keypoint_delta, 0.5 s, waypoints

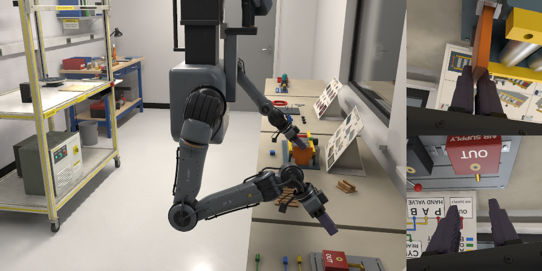R 395 658 1082, 61 77 -19, 12 15 98, 40. L 523 703 1951, 70 71 -12, 17 0 99, 10. Base. Camera 1657, 0 31 95, 100 0 0

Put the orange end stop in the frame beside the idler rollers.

R500500500 L500509501499500491502500509 B500500500
